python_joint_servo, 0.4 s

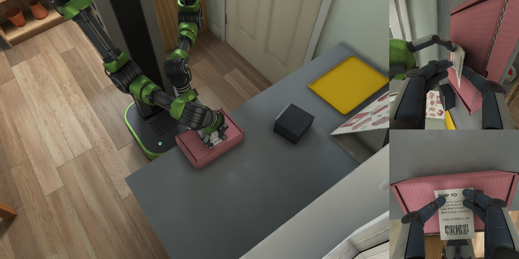R joints -16 21 82 38 -89 110, 580 -9 807, 3 0 -100, 0 -100 0, 32, tips 0 -25 145, 12 24 147, -12 24 147. L joints -42 -6 110 -15 -86 39, 497 -8 830, 89 -2 -46, -45 1 -89, 22, tips 0 21 147, 12 -18 146, -12 -18 147. Torso joints 584. Base. Camera 1065 -318 1845, -47 22 -86, 55 83 -9
right.servo_j([-0.280, 0.372, 1.426, 0.656, -1.548, 1.913])
right.gripper.move(0.032)
right.move_thumb(0.000, -0.025, 0.145)
right.move_index(0.012, 0.024, 0.147)
right.move_middle(-0.012, 0.024, 0.147)
left.servo_j([-0.730, -0.113, 1.926, -0.257, -1.505, 0.679])
left.gripper.move(0.022)
left.move_thumb(0.000, 0.021, 0.147)
left.move_index(0.012, -0.018, 0.146)
left.move_middle(-0.012, -0.018, 0.147)
torso.move(0.584)
base.move(0.000, 0.000, 0.000)

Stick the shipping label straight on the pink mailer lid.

right.servo_j([-0.279, 0.370, 1.391, 0.659, -1.526, 1.895])
right.gripper.move(0.039)
right.move_thumb(0.000, -0.030, 0.147)
right.move_index(0.012, 0.025, 0.148)
right.move_middle(-0.012, 0.027, 0.148)
left.servo_j([-0.743, -0.125, 1.944, -0.258, -1.517, 0.690])
left.gripper.move(0.006)
left.move_thumb(0.000, 0.017, 0.145)
torso.move(0.583)
